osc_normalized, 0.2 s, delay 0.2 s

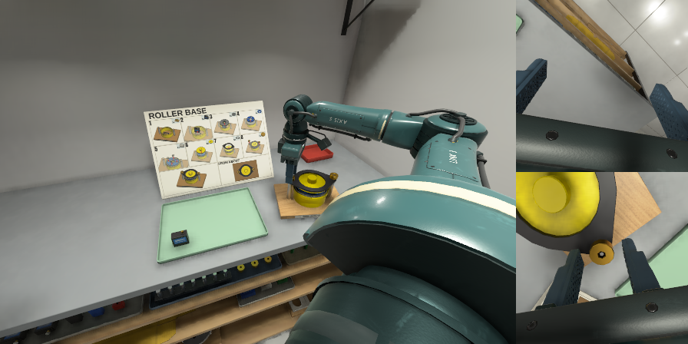R 364 -525 117, 0 0 -100, -35 94 0, 42. L 443 98 324, 0 0 -100, 0 100 0, 110. Base. Head -48 35. Camera 89 -65 495, 55 -61 -57, -74 -67 0

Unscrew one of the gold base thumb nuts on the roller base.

[0.000, 0.000, 0.000, 0.000, 0.000, 0.000, 0.23, 0.000, 0.000, 0.000, 0.000, 0.000, 0.000, -1.00, 0.000, 0.000, 0.000, 0.000, 0.000]
